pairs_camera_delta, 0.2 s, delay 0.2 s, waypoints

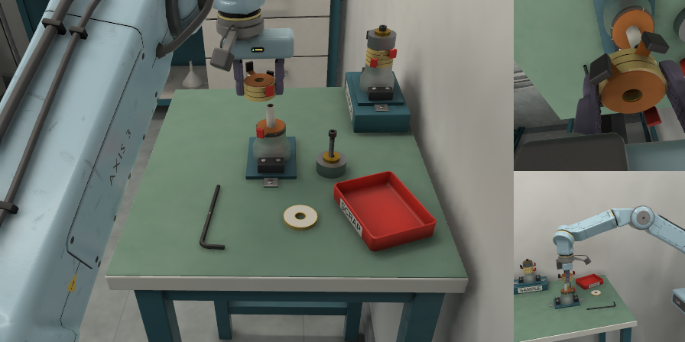R -20 -133 785, 4 81 59, 100 -1 -5, 49. Camera 504, -4 -80 -60

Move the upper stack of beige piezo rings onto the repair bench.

position x=-65 y=+61 z=+11 rotation rx=+0.0 ry=+0.1 rz=+0.3 grip=-10
